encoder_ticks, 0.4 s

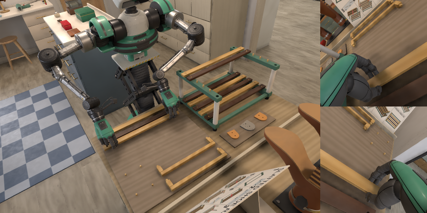R joints 74 85 -93 103 57 -32 39, 494 -421 40, 2 1 -100, 100 -3 2, 23, tips 15 27 124, 23 65 126, 6 65 125, -10 40 62, -21 40 56. L joints 88 9 -106 89 41 -71 95, 503 -86 40, 1 0 -100, -100 3 -1, 23, tips 15 -28 125, 24 -65 126, 6 -66 125, -10 -40 62, -21 -40 56. Torso joints 247. Base. Camera 1251 -521 839, -68 35 -65, 53 84 -11
2890,3013,995,3221,2693,1683,2494,23,15,27,124,23,65,126,6,65,125,-10,40,62,-21,40,56,3045,2146,836,3065,2512,1236,3128,23,15,-28,125,24,-65,126,6,-66,125,-10,-40,62,-21,-40,56,247,0,0,2048

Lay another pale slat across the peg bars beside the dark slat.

2968,3063,1062,3296,2801,1552,2412,8,16,45,119,22,55,123,6,58,122,-10,41,57,-20,41,53,3139,2192,896,3147,2607,1173,3084,8,17,-45,119,23,-55,123,6,-57,122,-10,-41,58,-21,-40,54,247,0,0,2048
